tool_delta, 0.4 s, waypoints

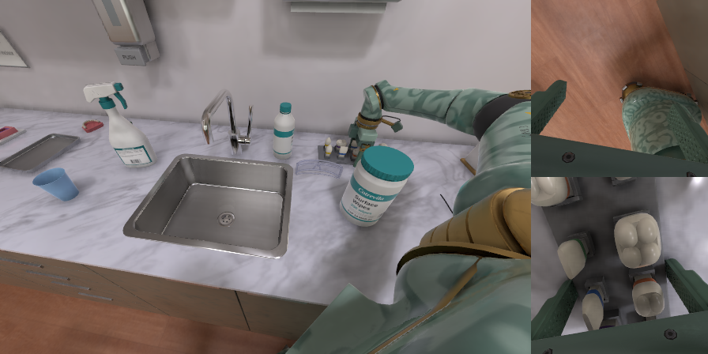R 323 444 558, 0 100 0, -15 0 -99, 96. L -441 450 -61, 0 100 0, 79 0 62, 110. Base. Head -38 45. Camera 456, 0 71 71, 100 0 0

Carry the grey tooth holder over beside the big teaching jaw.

R500500501500500500492 L500500500 B500500500 E501500
